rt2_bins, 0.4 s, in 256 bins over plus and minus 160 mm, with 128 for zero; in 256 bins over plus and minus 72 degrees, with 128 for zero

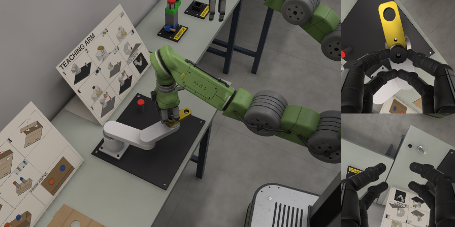R 588 -347 313, 1 1 -100, -25 97 1, 38, tips 18 -27 146, 18 27 147, -18 26 146, -18 -26 147. L 640 99 208, -1 0 -100, -58 82 1, 22, tips 19 19 147, 18 -19 146, -18 -7 142, -18 6 142. Base. Camera 417 774 1155, 18 -58 -80, -95 -30 0

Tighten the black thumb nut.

0 128 128 128 128 128 128 179 128 128 128 128 128 128 128 128 128 128 128 128 129 116 128 128 128 41 240 128 131 130 128 123 131 128 123 131 128 132 130 128 128 128
